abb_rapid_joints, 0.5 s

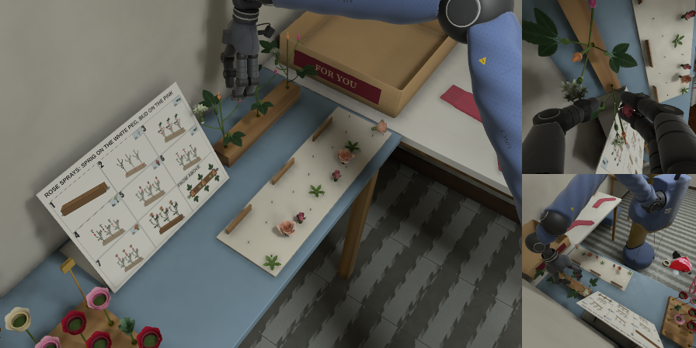R joints -4 132 -52 68 -21 69 2, 427 -1063 216, 23 16 -96, -11 98 13, 33, tips 0 -28 177, 15 28 178, -15 28 178. Torso joints 473. Base. Camera 730 -60 1183, -22 -58 -78, -94 35 0
MoveAbsJ [-4.1,132.1,-52.2,68.1,-21.1,69.1,1.7], vmax, fine, tool0;
g_MoveTo 32.6;
Set_thumb [0.0,-27.6,176.7];
Set_index [15.2,27.5,178.1];
Set_middle [-15.2,27.5,178.2];
Set_torso [472.7];
Set_base [0.0,0.0,0.0];

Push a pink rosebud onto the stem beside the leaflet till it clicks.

MoveAbsJ [-5.5,133.4,-51.8,67.6,-21.4,69.8,1.8], vmax, fine, tool0;
g_MoveTo 29.9;
Set_thumb [0.0,-28.0,176.8];
Set_index [15.2,25.1,178.1];
Set_middle [-15.2,25.3,178.3];
